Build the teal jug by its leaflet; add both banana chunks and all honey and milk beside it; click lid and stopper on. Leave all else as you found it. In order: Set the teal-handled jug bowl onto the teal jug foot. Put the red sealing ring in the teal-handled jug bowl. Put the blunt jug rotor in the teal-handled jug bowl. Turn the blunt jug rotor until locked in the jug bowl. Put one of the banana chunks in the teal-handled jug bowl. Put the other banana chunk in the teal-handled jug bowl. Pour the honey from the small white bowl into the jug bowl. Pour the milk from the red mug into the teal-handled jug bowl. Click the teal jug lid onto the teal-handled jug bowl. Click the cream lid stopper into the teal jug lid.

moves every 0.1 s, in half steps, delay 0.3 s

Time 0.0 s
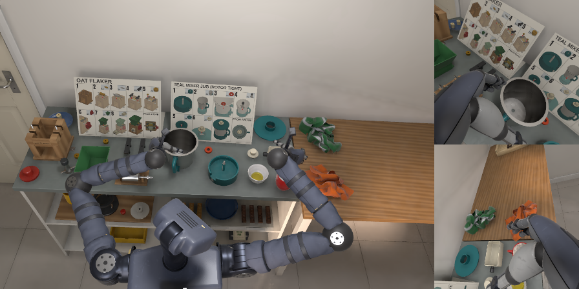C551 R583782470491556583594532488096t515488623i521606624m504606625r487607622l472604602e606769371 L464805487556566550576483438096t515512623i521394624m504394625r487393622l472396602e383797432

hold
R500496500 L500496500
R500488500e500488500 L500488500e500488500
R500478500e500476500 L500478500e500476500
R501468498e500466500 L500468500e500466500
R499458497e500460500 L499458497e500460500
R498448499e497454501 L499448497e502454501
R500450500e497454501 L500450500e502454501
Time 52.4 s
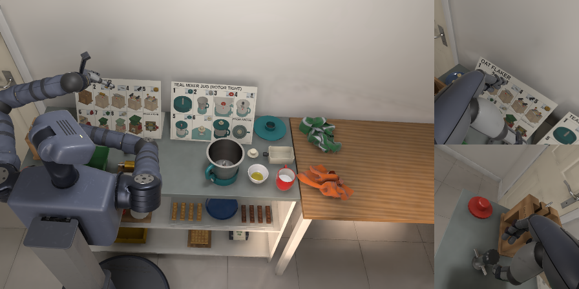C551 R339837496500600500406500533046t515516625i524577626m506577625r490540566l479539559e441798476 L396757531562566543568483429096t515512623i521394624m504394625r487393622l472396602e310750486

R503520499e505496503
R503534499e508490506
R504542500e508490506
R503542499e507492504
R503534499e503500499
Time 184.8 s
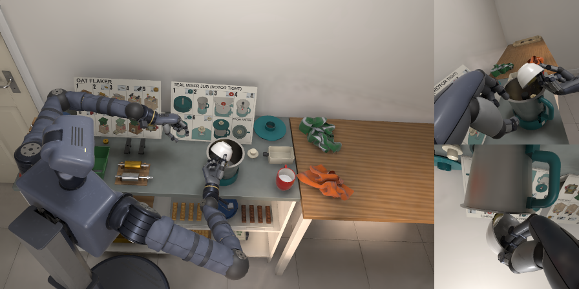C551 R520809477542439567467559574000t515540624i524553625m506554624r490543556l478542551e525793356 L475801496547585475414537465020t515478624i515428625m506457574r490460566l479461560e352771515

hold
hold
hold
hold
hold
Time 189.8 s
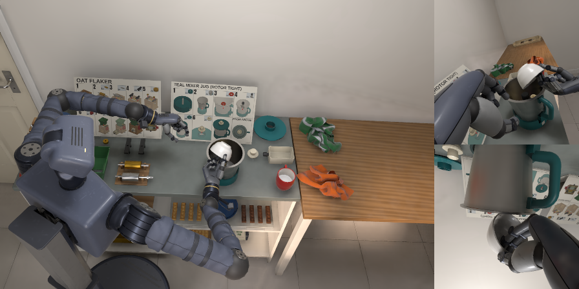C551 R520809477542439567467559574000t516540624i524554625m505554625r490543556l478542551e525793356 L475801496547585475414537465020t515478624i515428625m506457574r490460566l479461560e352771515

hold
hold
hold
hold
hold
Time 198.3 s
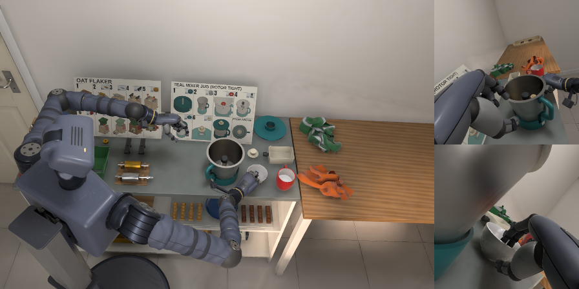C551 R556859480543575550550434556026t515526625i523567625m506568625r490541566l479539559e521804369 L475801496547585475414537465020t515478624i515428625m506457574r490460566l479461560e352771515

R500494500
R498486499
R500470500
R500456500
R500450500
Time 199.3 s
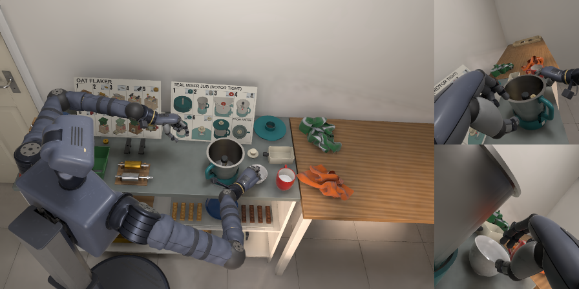C551 R556847480543575550550434556026t515526625i523567625m506568625r490540566l479539559e524799366 L475801496547585475414537465020t515478624i515428625m506457574r490460566l479461560e352771515

hold
hold
Rt500496501i500506502m500502501r500500501
Rt500485502i500518503m500512502r500498512l501499504
Rt500472500i499530500m499525502r498508537l501501526
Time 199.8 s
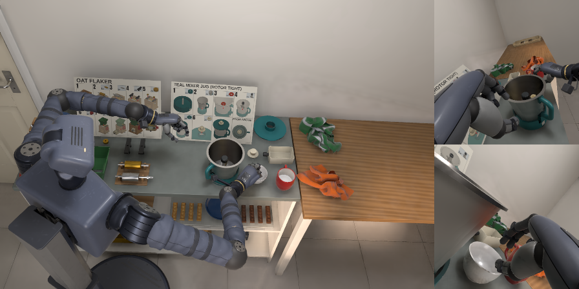C551 R556843480543575550550434556026t515526625i523567625m506568625r490540566l479539559e525797365 L475801496547585475414537465020t515478624i515428625m506457574r490460566l479461560e352771515

Rt500468498i498529497m498527501r497539553l497524546
Rt500477497i498519496m498525498r497564539l491558538
Rr498549516l493558516
Rr501524500l496538496
Rm500503499r501512498l500515494
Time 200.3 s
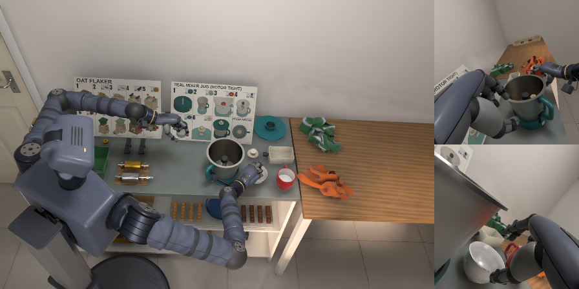C551 R556843480543575550550434556080t515499626i522597627m505591628r488550607l479541590e525797366 L475801496547585475414537465020t515478624i515428625m506457574r490460566l479461560e352771515

Rl500507496
hold
hold
hold
hold
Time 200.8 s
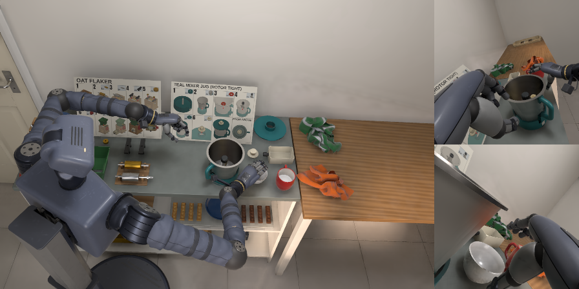C551 R556843480543575550550434556096t515488623i521605624m504606625r488606622l472603603e525797366 L475801496547585475414537465020t515478624i515428625m506457574r490460566l479461560e352771515

hold
hold
hold
hold
hold
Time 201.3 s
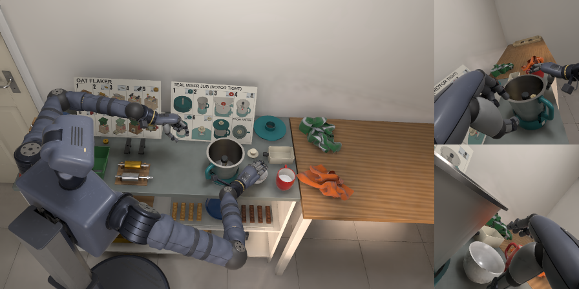C551 R556843480543575550550434556096t515488623i521605624m504607625r488607622l472605602e525797366 L475801496547585475414537465020t515478624i515428625m506457574r490460566l479461560e352771515

hold
hold
hold
hold
hold
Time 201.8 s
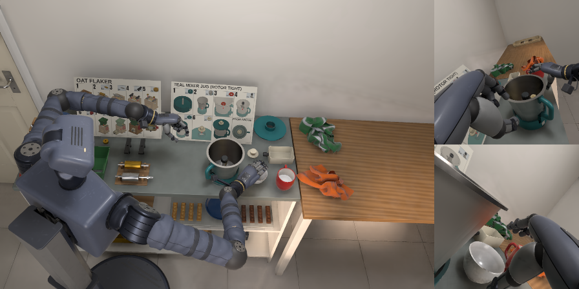C551 R556843480543575550550434556096t515488623i521605624m504607625r488607622l472605602e525797366 L475801496547585475414537465020t515478624i515428625m506457574r490460566l479461560e352771515

hold
hold
hold
hold
R504500497501502503500e504494502
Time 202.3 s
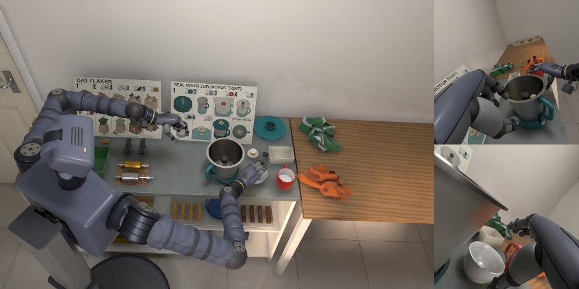C551 R556843480543575550550434556096t515488623i521605624m504607625r488607622l472605602e525797366 L475801496547585475414537465020t515478624i515428625m506457574r490460566l479461560e352771515

R507502495503506508500e504494502
R516496495507510513500
R522490495509512518500
R530486493512516521500
R535484493513518524500
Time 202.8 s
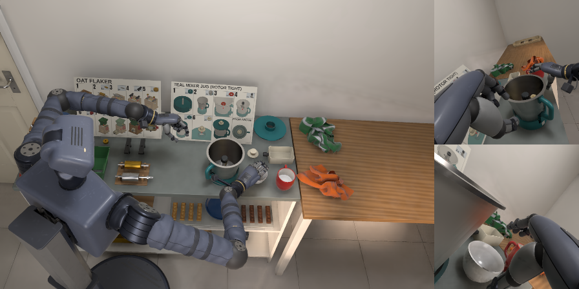C551 R557844479542576549553435555096t515488623i521605624m504607625r488607622l472605602e525797366 L475801496547585475414537465020t515478624i515428625m506457574r490460566l479461560e352771515

R538486492514518525500
R538488492514518525500
R538490492512518526500
R538490492512518526500
R538492492514518525500
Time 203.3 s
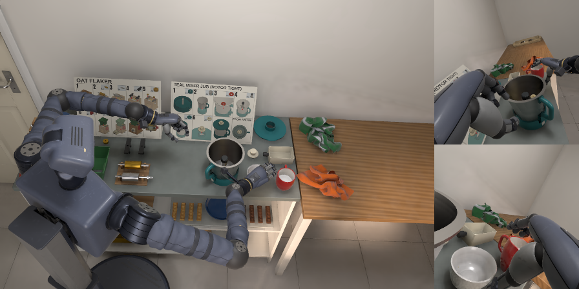C551 R564841478535578552571442540096t515488623i521605624m504607625r488607622l472605602e526795365 L475801496547585475414537465020t515478624i515428625m506457574r490460566l479461560e352771515

R536492491514518525500e504492504
R538492492514520525500e505490507
R538494490513520524500
R538496490513518524500
R538496492514518525500
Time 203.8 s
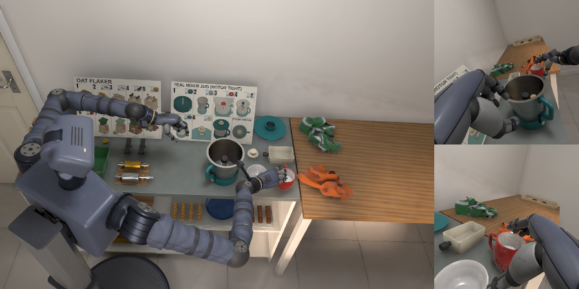C551 R575838476523578558590460517096t515488623i521605624m504607625r488607622l472605602e527794366 L475801496547585475414537465020t515478624i515428625m506457574r490460566l479461560e352771515

R538498492514518525500
R538498492513518524500
R533498492511516523500
R528498494510514521500
R521498495507510513500
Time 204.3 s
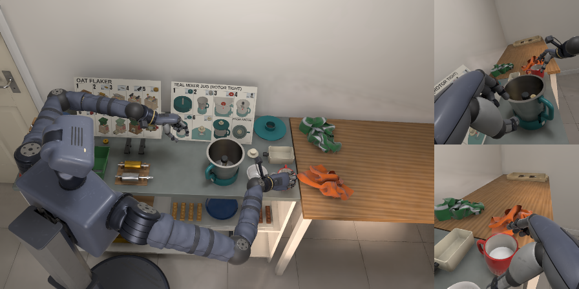C551 R586837473516574565598483496096t515488623i521605624m504607625r488607622l472605602e527792368 L475801496547585475414537465020t515478624i515428625m506457574r490460566l479461560e352771515

R513498495505506507500
hold
hold
hold
hold
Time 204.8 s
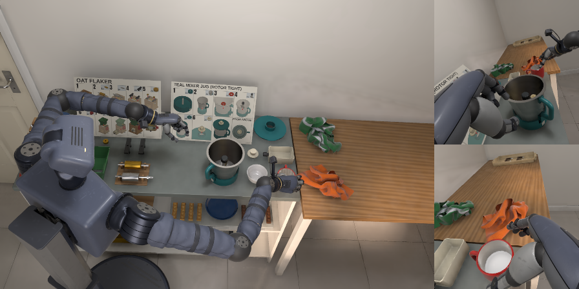C551 R592837472512571570599500484096t515488623i521605624m504607625r488607622l472605602e528792370 L475801496547585475414537465020t515478624i515428625m506457574r490460566l479461560e352771515

R500500500499500502500
hold
hold
hold
hold
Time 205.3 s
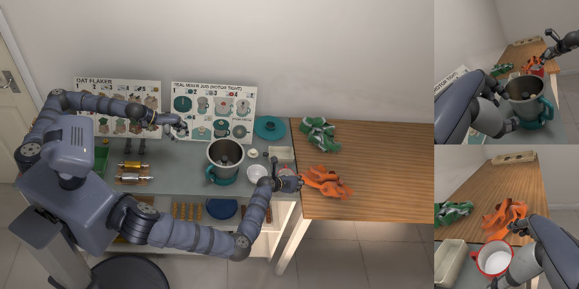C551 R592837472511571570599500484096t515488623i521605624m504607625r488607622l472605602e528792370 L475801496547585475414537465020t515478624i515428625m506457574r490460566l479461560e352771515

hold
hold
hold
hold
hold
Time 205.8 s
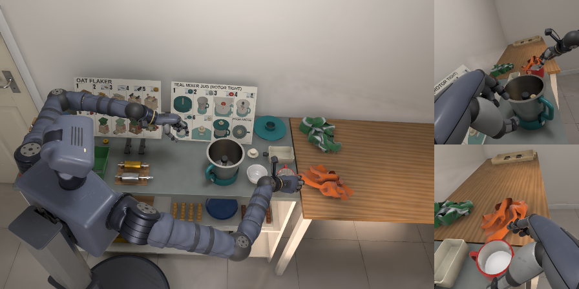C551 R592837472511571570599501484096t515488623i521605624m504607625r488607622l472605602e528792370 L475801496547585475414537465020t515478624i515428625m506457574r490460566l479461560e352771515

R500510504
R503520513
R505534521500502500500
R506544528e491520540
R505544527e491518540
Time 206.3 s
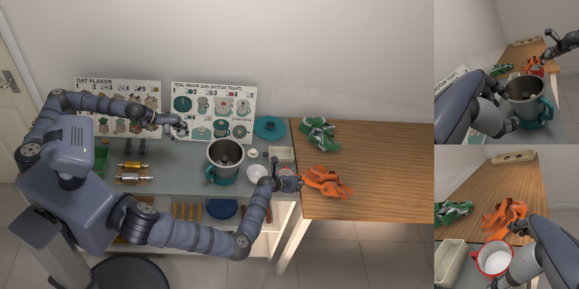C551 R593837472511571570599501484096t515488623i521605624m504607625r488607622l472605602e528792371 L475801496547585475414537465020t515478624i515428625m506457574r490460566l479461560e352771515

R503534521
R501522512
R502512505
hold
hold
